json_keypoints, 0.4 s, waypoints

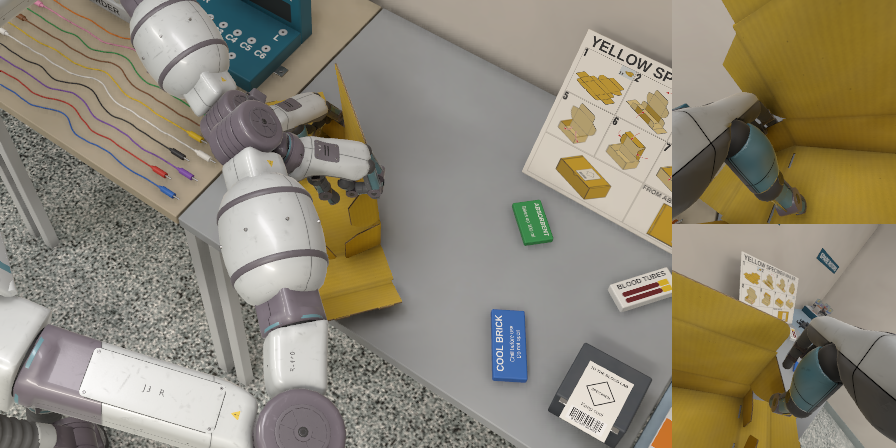R 692 -95 206, 21 -4 -98, 90 -38 21, 29, tips 22 23 153, 22 91 155, 8 54 93. L 730 136 38, 31 -7 -95, -86 -46 -24, 77, tips 20 10 151, 22 -120 155, 9 -54 93. Base. Camera 326 -899 1483, 21 50 -84, 92 -39 0
{"right": {"points": [666.2, -90.3, 323.5, 669.7, -85.5, 201.2, 714.2, -104.2, 211.6], "thumb": [21.5, 22.7, 153.4], "index": [21.8, 90.9, 154.8], "middle": [8.4, 54.1, 92.7]}, "left": {"points": [693.3, 144.7, 151.5, 688.5, 114.2, 25.7, 771.7, 158.6, 49.3], "thumb": [20.5, 10.1, 151.3], "index": [22.0, -120.3, 155.2], "middle": [8.9, -54.4, 93.2]}, "base": [0.0, 0.0, 0.000]}

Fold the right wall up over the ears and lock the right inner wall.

{"right": {"points": [672.3, -92.2, 295.1, 680.5, -89.6, 173.8, 715.8, -104.4, 182.3], "thumb": [21.5, 32.5, 151.5], "index": [22.9, 79.7, 152.8], "middle": [8.4, 54.1, 90.7]}, "left": {"points": [691.4, 141.1, 135.5, 692.9, 114.4, 9.7, 771.2, 156.9, 35.9], "thumb": [25.7, 8.9, 151.7], "index": [22.2, -113.3, 156.1], "middle": [8.2, -54.1, 93.6]}}
